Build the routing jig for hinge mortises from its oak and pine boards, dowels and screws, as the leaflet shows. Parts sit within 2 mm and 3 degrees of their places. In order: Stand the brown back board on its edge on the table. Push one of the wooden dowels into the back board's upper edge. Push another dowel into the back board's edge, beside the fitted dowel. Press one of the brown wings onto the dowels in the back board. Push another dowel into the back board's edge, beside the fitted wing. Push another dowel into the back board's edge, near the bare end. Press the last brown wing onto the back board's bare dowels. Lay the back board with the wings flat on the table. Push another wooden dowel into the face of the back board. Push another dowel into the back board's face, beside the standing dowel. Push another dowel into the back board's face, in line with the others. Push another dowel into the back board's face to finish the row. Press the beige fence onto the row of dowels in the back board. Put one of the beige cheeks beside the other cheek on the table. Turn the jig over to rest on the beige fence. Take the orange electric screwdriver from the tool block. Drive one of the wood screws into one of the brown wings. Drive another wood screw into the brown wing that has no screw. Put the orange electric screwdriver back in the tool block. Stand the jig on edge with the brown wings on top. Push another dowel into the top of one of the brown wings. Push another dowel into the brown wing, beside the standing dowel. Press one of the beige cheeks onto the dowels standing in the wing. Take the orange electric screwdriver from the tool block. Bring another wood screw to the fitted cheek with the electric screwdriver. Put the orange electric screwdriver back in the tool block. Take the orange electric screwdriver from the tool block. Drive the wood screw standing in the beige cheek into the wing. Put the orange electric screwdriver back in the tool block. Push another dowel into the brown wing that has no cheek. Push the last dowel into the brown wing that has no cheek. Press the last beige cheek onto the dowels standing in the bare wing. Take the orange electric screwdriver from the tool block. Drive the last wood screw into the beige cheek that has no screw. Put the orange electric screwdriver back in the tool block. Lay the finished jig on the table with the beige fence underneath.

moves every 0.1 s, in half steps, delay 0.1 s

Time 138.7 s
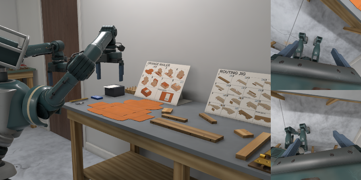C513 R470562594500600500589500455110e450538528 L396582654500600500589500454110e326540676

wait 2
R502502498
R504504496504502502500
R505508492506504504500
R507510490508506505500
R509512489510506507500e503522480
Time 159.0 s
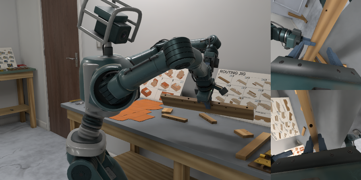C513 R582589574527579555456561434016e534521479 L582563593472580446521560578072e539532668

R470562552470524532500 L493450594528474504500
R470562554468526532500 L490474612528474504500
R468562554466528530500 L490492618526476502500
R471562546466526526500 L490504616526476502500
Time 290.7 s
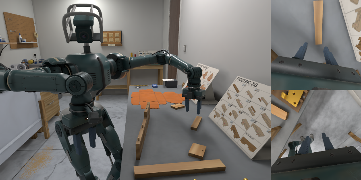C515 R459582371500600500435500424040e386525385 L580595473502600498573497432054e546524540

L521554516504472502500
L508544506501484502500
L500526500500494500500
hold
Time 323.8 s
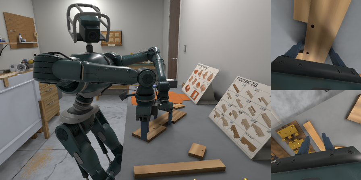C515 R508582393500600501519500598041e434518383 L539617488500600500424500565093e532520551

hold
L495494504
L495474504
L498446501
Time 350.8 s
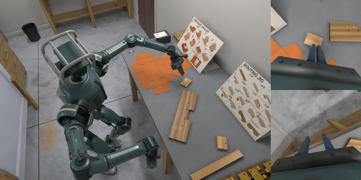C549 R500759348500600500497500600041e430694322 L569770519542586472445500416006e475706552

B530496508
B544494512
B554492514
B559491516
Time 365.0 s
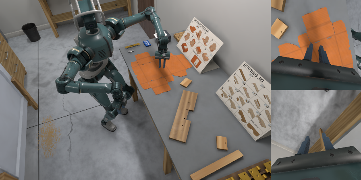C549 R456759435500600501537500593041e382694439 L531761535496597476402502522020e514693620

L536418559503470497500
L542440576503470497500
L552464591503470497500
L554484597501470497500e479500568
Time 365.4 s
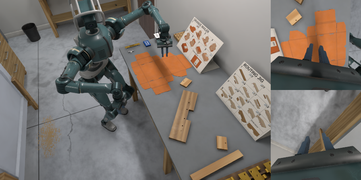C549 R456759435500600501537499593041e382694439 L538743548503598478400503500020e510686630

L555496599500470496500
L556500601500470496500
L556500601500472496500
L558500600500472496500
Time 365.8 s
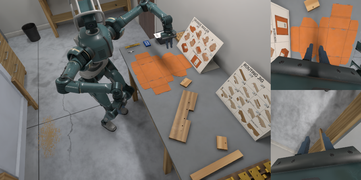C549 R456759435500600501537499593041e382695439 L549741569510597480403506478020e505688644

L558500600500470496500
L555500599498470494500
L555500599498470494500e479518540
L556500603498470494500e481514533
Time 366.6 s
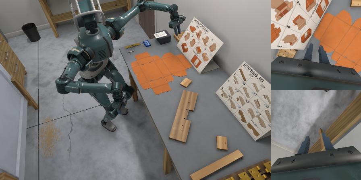C549 R456759435500600501537499593041e382695439 L573741612525596484422510439020e497697662

L555500599495472493500
L556500601495472493500
L558500600495470493500
L557500598493470492500
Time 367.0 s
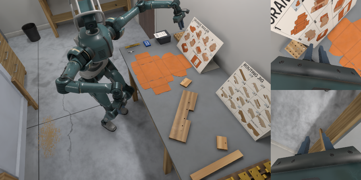C549 R456759435500600501537500593041e382695439 L584741633531594487437510423020e496700663

L557506598493472492500
L554518597493472492500
L549544584493472492500
L542568572493472492500
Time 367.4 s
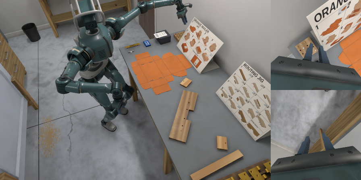C549 R456759435500600501537500593041e382695439 L595743654538592489455508411020e500701660

L533588554491472493500
L525598538491472493500
L518600525491474493500
L512592515491478493500
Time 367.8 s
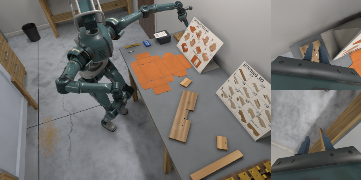C549 R456759435500600501537500593041e382695439 L602760667545589492474504403020e504709655

L507576508493482494500
L503556503496490495500
L502532499
L500512500500498500500
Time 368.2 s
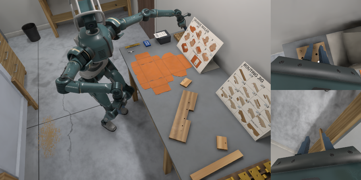C549 R456759435500600501537500593041e382695439 L604776669549587494487500401020e505716655

hold
hold
L499514498
L499528498498502501500
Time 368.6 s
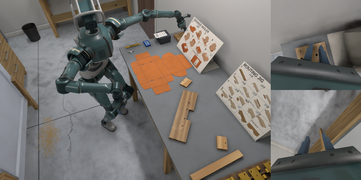C549 R456759435500600501537500593041e382695439 L604777669550587494488500401020e505717654

L499534498
L498530501
L500516500
L500506500
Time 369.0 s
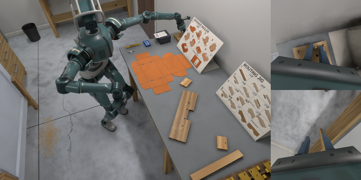C549 R456759435500600501537500593041e382695439 L604783668549587493487499401020e506720653

hold
L498500501500500500480
hold
L500500500
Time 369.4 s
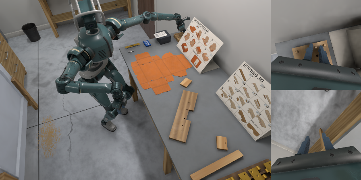C549 R456759435500600501537500593041e382695439 L604784668549587493487499401018e506721652

hold
hold
hold
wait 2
L500472500
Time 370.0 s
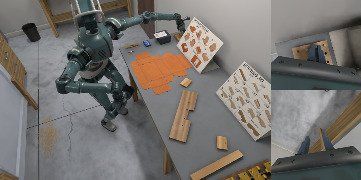C549 R456759435500600501537500593041e382695439 L604784668549587493487499401006e506721653

L500446500502502499500
L500444500506510498500
L499460498510520498500
L499466498516532498500
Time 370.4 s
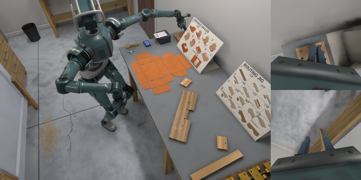C549 R456759435500600501537500593041e382695439 L604775668550586493482502402006e504716655

L499462498523542498500
L496450495530556495500
L494442490534568493500
L492436484538576494500
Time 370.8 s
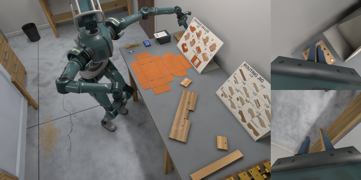C549 R456759435500600501537500593041e382695439 L603766667549587491450520416006e503713657

L490434480542580492500e492470512
L490432478543582490500e486466514
L489430476543584490500e489474511
L490432478543584490500e493480505
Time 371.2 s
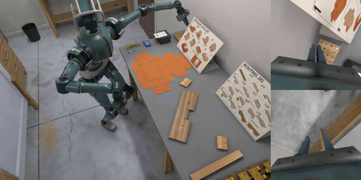C549 R456759435500600501537500593041e382694439 L601752663548587489416542467006e501706660

L490434478543582490500
L488432475543584490500
L485432472543584488500
L482440464541584489500
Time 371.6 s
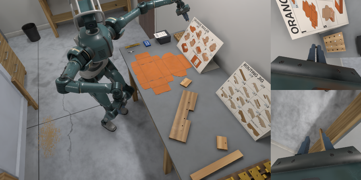C549 R456759435500600501537500593041e382694439 L599737658547587487419548534006e499702661

L479448457543584488500
L476460447542584486500
L471470441542584486500
L468484437540584487500
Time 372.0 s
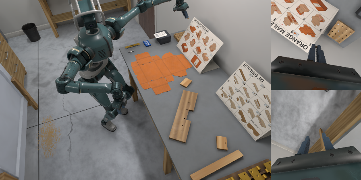C549 R456759435500600501537500593041e382694439 L594727648546587485461535585006e497700662

L468492433539586485500
L469498435539584485500e486502514
L468498433539584485500
L466500434539584485500
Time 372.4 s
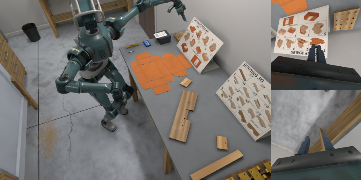C549 R456759435500600501537500593041e382694439 L588725634546587483523507597006e495701665

L466502434539584483500
L469500435539584483500
L468500433540584481500
L468502433538584481500
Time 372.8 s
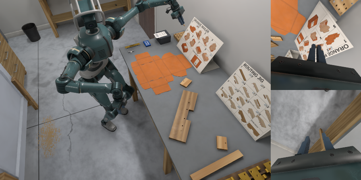C549 R456759435500600501537500593041e382694439 L581725622545587481569480570006e494701666

L468506433538584481500e500490496
L469516437538584481500
L471526441539584479500
L474542448537584479500
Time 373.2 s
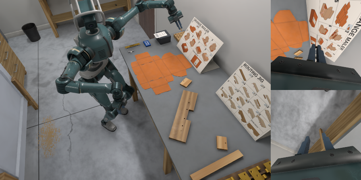C549 R456759435500600501537500593041e382695439 L574727607544587478589455501006e494700665

L478552455537584479500
L481560462536584478500
L484564470536582478500
L489568476536584476500
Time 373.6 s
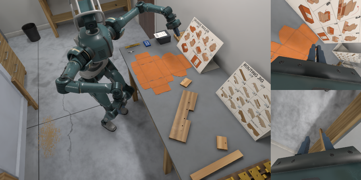C549 R456759435500600501537500593041e382695439 L570739597543587475563451440006e495702665

L489568476536584476500e502508499
L490568478536584476500e502506499
L490566478536582476500e505506496
L490566478536578476500
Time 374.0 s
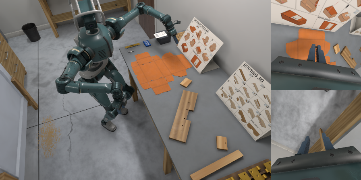C549 R456759435500600501537500593041e382695439 L567753593541587472506466406006e496705665

L490562478531574475500
L491552482526564479500
L493542488521554483500
L494532490517542487500
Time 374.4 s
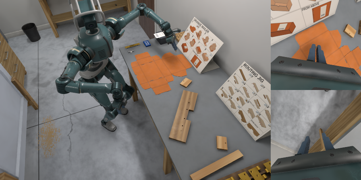C549 R456759435500600501537500593041e382695439 L566764589540586470459487409006e497707664

L495524493514528491500
L498512494509516495500
L499504498
hold
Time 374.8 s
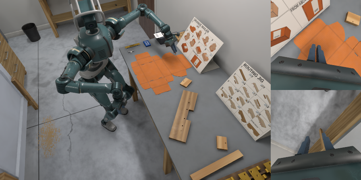C549 R456759435500600501537500593041e382695439 L565770587539587470439500421006e498707663

hold
B501499500
B502497502
B504494504
B506491506
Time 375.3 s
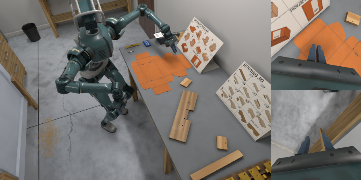C549 R457759434500600500537500593041e382695438 L565770587539587470439500421006e498707662

B509488508
B511485510
B513482512
B515480514
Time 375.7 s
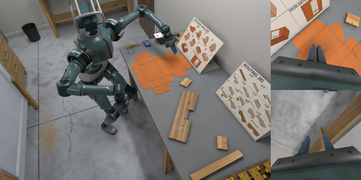C549 R460759430500600500535500594041e386695432 L565770585540587470441500419006e497707659

B517477515
B519475517
B521472519
B522470520
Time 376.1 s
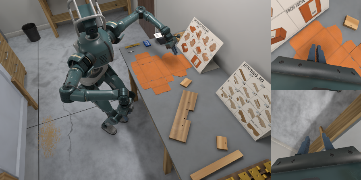C549 R466759422500600500532500595041e393695420 L565770581541587472444500417006e494707651

B523468521
B525467522
B527465524
B527464525
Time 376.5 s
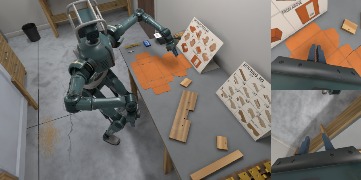C549 R479759409500600500525500597041e405695403 L566769574543587475450500413006e491707640

B528462526
B529462526
B530460527
B530460527
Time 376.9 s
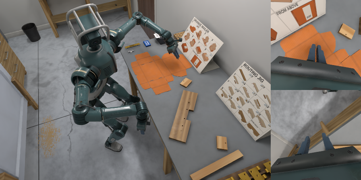C549 R493759396500600500517500598041e420695384 L568769567545587478457500410006e487707627

B530460527
B530460527
B530460527
B530461527
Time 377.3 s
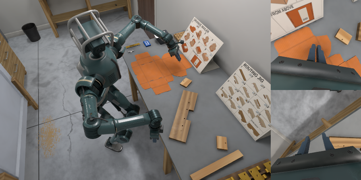C549 R507759384500600500511500599041e437695366 L570769560546587481463500407006e485707613

B530461526
B528462525
B527464524
B526465524
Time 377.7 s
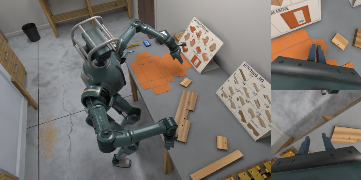C549 R526759371500600500502500600041e455695349 L573770552548587485471500404006e484707599

B525466523
B524467522
B523470521
B521472519
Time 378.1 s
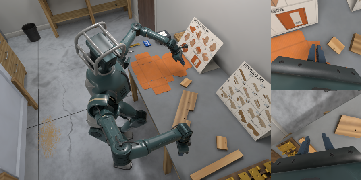C549 R541759362500600500495499600041e472695335 L576770546548587489478500403006e484707587

B519474517
B517477515
B515480514
B513482512
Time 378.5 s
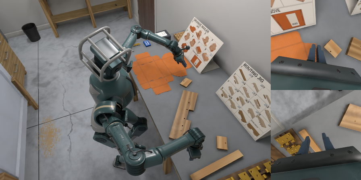C549 R553759356500600501490499599041e486695326 L578769541549587491483500401006e485707578

B511485510
L500500500499500498500 B509488508
B507491506
B504494504
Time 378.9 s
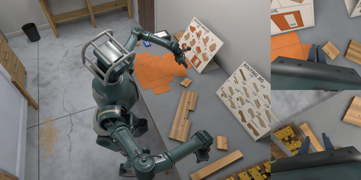C549 R560759353500600500487499599041e494695320 L580769539549587493486500401006e485708572

B502497502
hold
hold
hold
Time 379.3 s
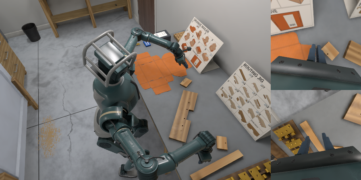C549 R563759352500600500486499599041e496695319 L581770538550586493487500401006e485708571

hold
L496500472
L490500440
L487498411
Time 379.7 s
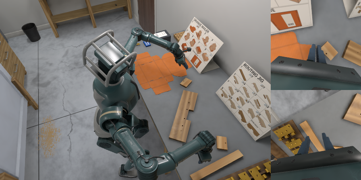C549 R563759353500600500486500599041e496695319 L580770535550586493487499401006e486707571

L484498397
L482500387e553478471
L482500385
L482498385
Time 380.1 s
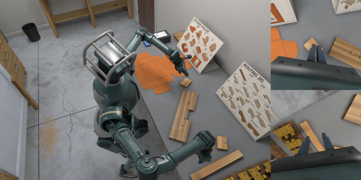C549 R563759352500600500486500599041e496695319 L577770513550586493487500401006e494705567

L482500387501500502500
L482500387
L482500385
L482498387498500501500e568482427
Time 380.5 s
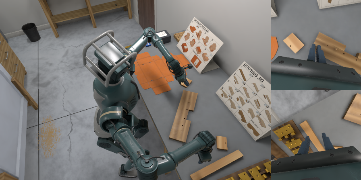C549 R563759352500600500486500599041e496695319 L573769489550587494487500401006e509701556

L482498385e567482417
L482498385
L481504389
L484518403
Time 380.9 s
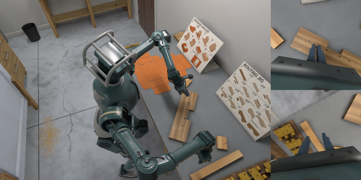C549 R563759352500600500486500599041e496695319 L570769468549587494487500401006e523698540

L489536421
L493548453500500500500
L497550480
L499532498
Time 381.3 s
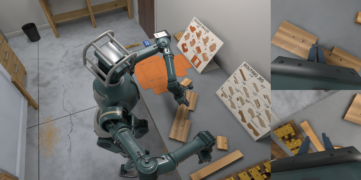C549 R563759352500600500486500599041e496695319 L568777451549587494487500401006e531702524

hold
hold
L500500500
hold
L500508500
